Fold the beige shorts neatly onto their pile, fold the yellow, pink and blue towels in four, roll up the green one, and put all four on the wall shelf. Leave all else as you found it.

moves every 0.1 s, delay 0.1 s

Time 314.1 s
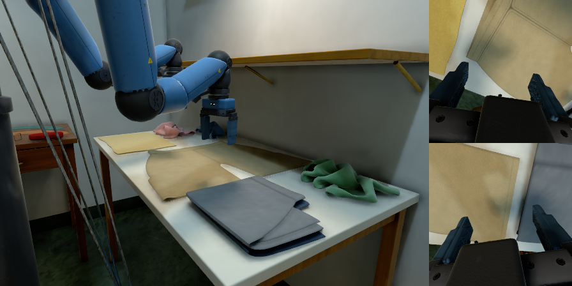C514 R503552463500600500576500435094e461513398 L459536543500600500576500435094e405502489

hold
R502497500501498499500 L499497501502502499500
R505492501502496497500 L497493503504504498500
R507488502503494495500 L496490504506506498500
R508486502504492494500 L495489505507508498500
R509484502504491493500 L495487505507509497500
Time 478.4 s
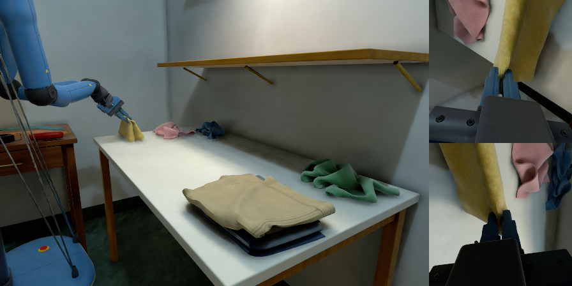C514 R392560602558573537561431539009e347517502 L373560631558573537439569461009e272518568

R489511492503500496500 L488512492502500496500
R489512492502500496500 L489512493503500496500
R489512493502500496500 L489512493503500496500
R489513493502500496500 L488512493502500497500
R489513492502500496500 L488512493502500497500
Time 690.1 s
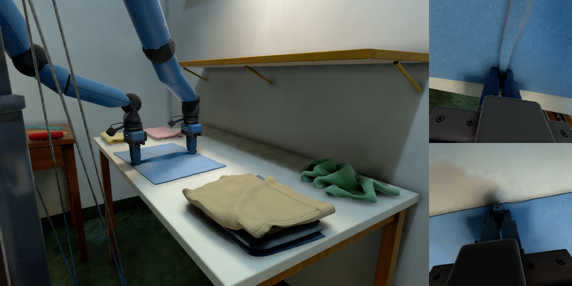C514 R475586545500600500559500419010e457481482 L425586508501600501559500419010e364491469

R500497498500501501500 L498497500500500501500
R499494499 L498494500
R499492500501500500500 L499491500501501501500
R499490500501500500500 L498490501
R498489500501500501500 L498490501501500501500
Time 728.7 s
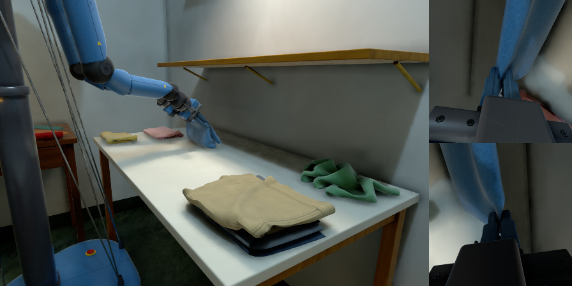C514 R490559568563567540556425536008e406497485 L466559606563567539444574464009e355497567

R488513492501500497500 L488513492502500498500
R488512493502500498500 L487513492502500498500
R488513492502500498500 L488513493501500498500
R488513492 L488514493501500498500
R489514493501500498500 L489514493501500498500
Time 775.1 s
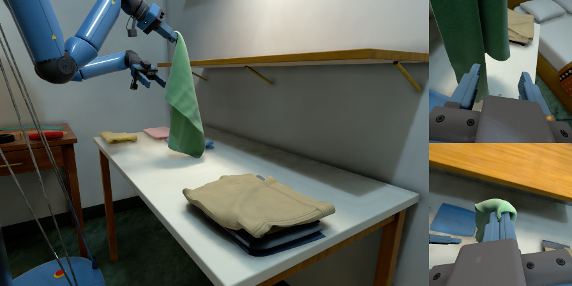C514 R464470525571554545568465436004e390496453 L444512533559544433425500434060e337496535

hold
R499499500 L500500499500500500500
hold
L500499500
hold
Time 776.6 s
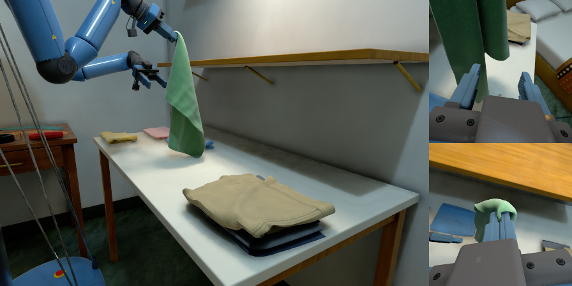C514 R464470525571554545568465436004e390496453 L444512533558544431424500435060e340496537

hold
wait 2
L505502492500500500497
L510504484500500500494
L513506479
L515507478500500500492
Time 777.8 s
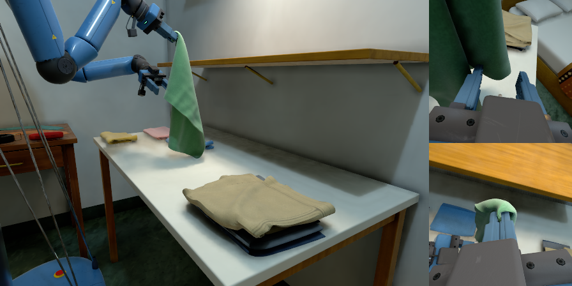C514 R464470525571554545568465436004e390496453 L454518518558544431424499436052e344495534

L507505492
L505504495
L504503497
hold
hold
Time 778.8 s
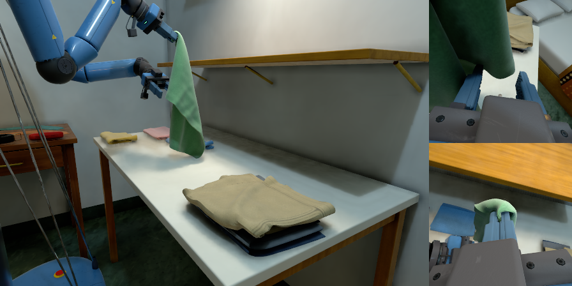C514 R464470525571554545568465436004e390496453 L457520515558544431424500435052e346495534

L497500498
L497500498500500500460
L497499498500500500462
L497499498
hold
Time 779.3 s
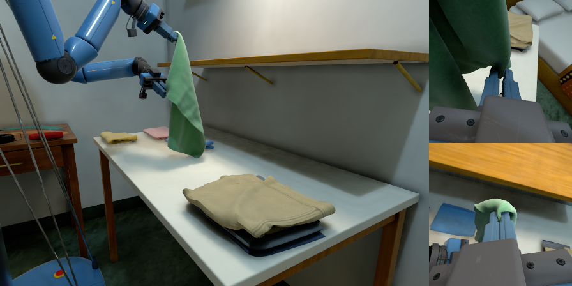C514 R464470525571554545568465436004e390496453 L456520514558544432424500435004e345495533

hold
hold
hold
hold
hold
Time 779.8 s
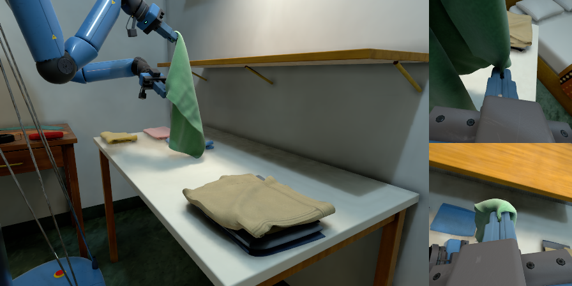C514 R464470525571554545568465436004e390496453 L456520513558544431424500435004e344495533

hold
hold
hold
hold
hold
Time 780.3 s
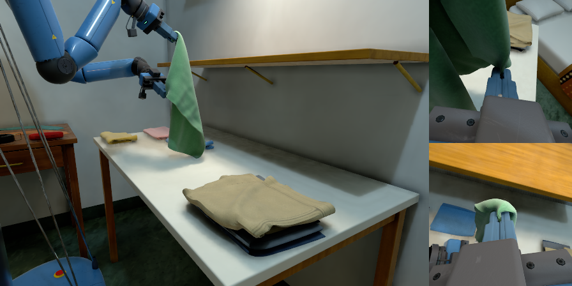C514 R464470525571554545568465436004e390496453 L456520513558544431424500435004e344495533

hold
hold
hold
hold
hold
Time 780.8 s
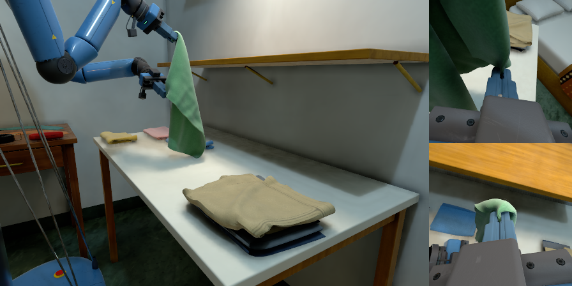C514 R464470525571554545568465436004e390496453 L456520513558544431424500435004e344495533

hold
hold
hold
hold
hold
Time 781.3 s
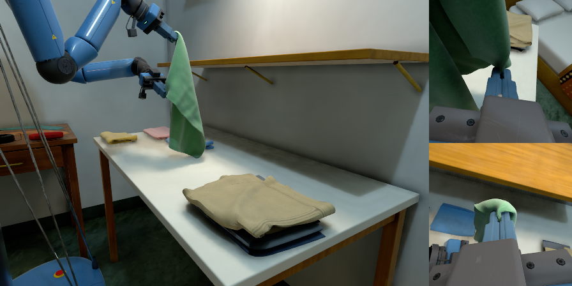C514 R464470525571554545568465436004e390496453 L456520513558544431424500435004e344495533

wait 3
R500500500502501501500 L497498504500499499500
R500500500504503503500 L495497507501498499500
R499499500505504504500 L493496509503498500500
R499499500506505504500 L492495511503498500500
R500499500507506504500 L491495513503497500500
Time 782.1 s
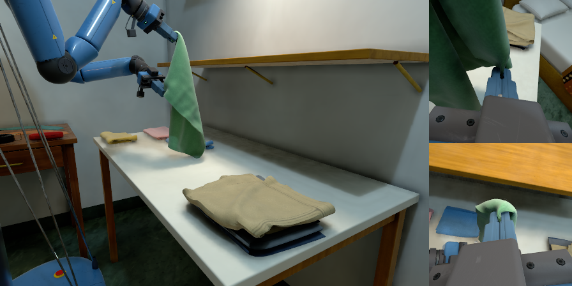C514 R464470525571555545566472430004e391496453 L453519517560546434425502434004e342496533

R500500500508506505500 L491495513503497500500
R500499500508506505500 L492495512503498499500
R500499499508506505500 L492495511503498499500
R500499499507505504500 L493496510503498500500
R499500500505504503500 L494497508502498500500
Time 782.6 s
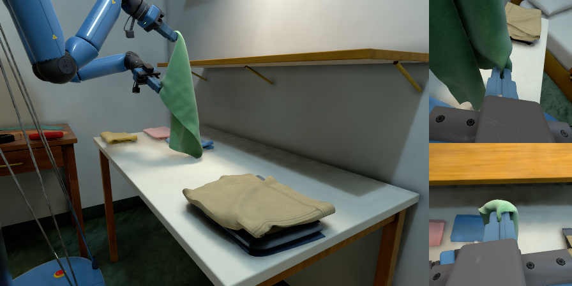C514 R464470525571555545560488421004e391496453 L449517524563549439428506431004e337497533

R499500500503503502500 L497498504
L499499501
hold
hold
hold
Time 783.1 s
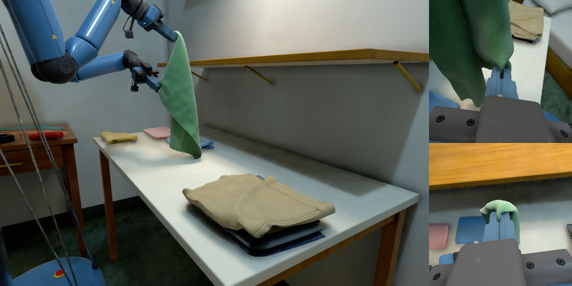C514 R464470525571555545557493418004e391496453 L448516525564549441429507430004e336497532

hold
hold
hold
hold
hold
hold
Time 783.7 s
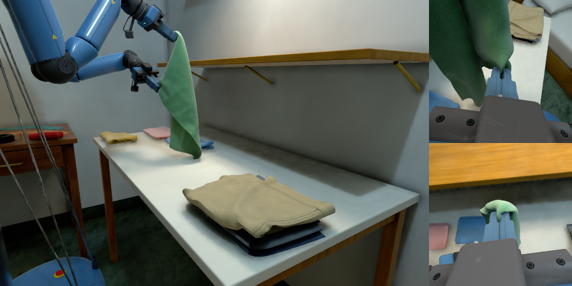C514 R464470525571555545557493418004e391496453 L448516525564549441429507430004e336497532

hold
hold
hold
hold
hold
hold
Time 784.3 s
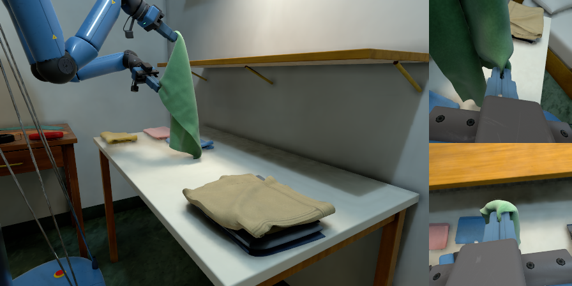C514 R464470525571555545557493418004e391496453 L448516525564549441429507430004e336497532

hold
R501499498506504504500 L498494505504498500500
R502498496511508507500 L496489510508497500500
R502498495512510508500 L495487511509497500500
R502499495512510508500 L495488510509497499500
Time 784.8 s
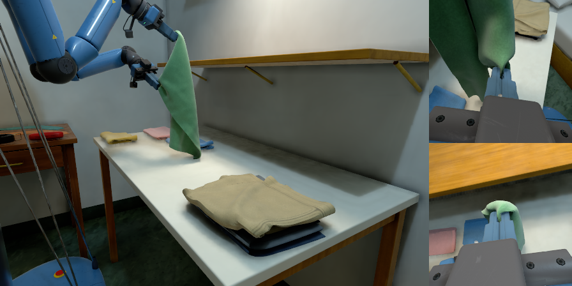C514 R464470524571555545553502415004e391496453 L447514527565553445431511429004e335497532

R502498495513510508500 L495488510509498499500
R502498495513510508500 L496488511509498500500
R502499496512510508500 L496488511509497500500
R502499496512510509500 L496488510510497500500
R502499495513510509500 L496488510509498500500
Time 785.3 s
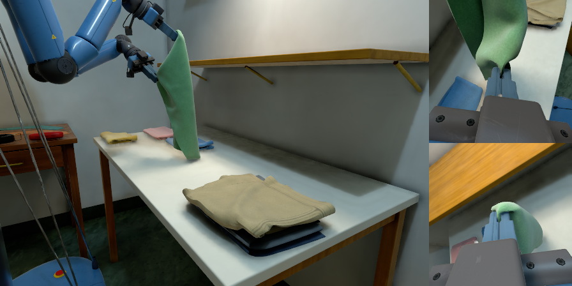C514 R466469521571555544531532411004e391496452 L444507534568561459435525429004e334497532

R502499495513510508500 L497488510509498500500
R501499496512510508500 L497488509509497500500
R501498496512510508500 L497488509509497500500
R502498496513510508500 L497489509509498500500
R502499496513510508500 L498489509509498500500
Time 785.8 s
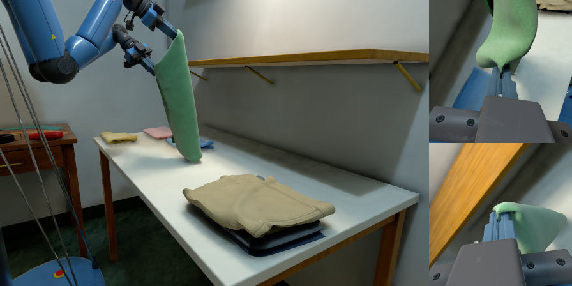C514 R467469519570556544508556417004e392496452 L442500539569567473438537431004e334497532

R502500496512510508500 L498489508509497500500
R501500496512510508500 L498490508509497500500
R501499497513510508500 L498490507509498499500
R501499497512510508500 L498490507509498500500
R501499496512509508500 L498490507509497500500
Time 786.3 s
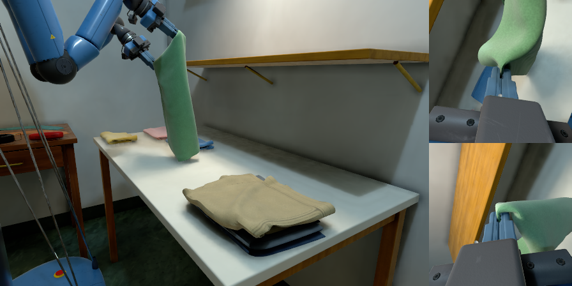C514 R467469517570556544486572432004e392496451 L441495543570570487441547435004e336497531

R502499496512509508500 L499490507509498500500
R502500496511510508500 L499490507509498501500
R501500497511510507500 L499490507509498501500
R501500497511509507500 L499490506509498500500
R501499496511509508500 L499490506508497500500
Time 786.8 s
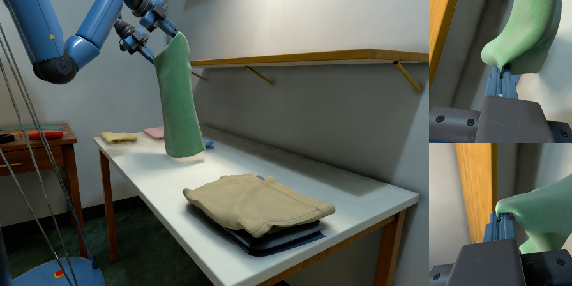C514 R468469515570556544464581453004e392496451 L441490547570572502443557441004e339497531

R501499496512510508500 L499490506508497501500
R501500497512510507500 L499490506509498501500
R501500497511509507500 L499491506509498500500
R501499496511509508500 L500491506509498500500
R501499497511509508500 L500491506509498501500
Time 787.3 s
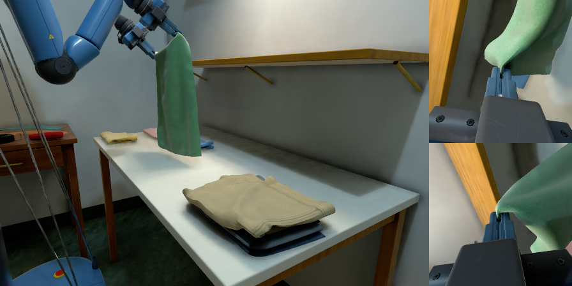C514 R469469513570557544445582482004e392496450 L440484551568571517445566449004e341496531

R501500497511510507500 L500491506508498501500
R501500497512510507500 L500491506508498500500
R500499497512509508500 L500491506509498500500
R500499497511509508500 L500491505509498501500
R501500497511510507500 L501491504509498501500
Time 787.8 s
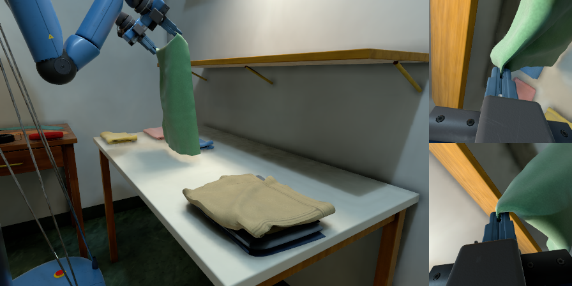C514 R470468512569557544433574510004e392496450 L440479554567568531446573458004e344495530

R501500497511510507500 L501492504509497500500
R501500498511509507500 L501492504508498500500
R500499499507505505500 L501495503505499500500
hold
hold
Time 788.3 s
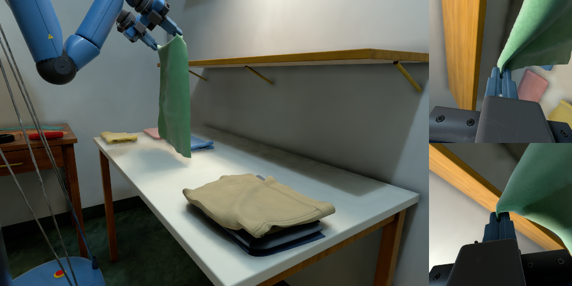C514 R470469511569557544428563530004e393496449 L441476556565564541446577466003e346495528

hold
hold
hold
R499500499
hold
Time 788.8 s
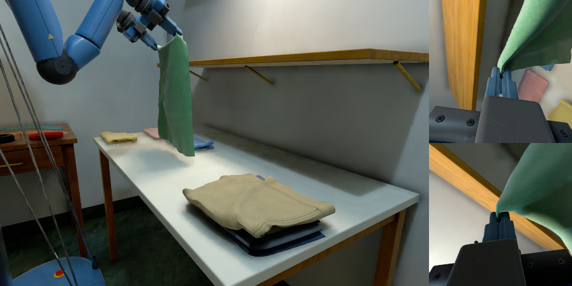C514 R470469511569558544428563530004e393496450 L441476556565564542446577466003e346495528

hold
hold
hold
hold
B498498500
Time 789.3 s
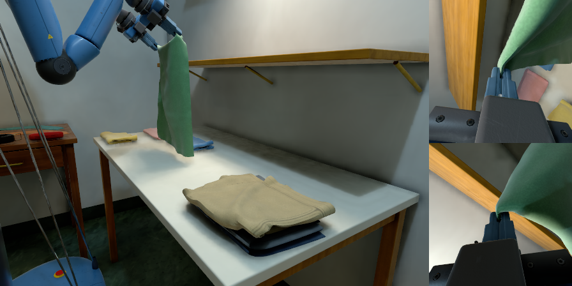C514 R470469511569558544428563530004e392496449 L441476556565564542446577466003e346495528

B494493500
B489485500
L499498496 B484477501
B480471501
B476467501
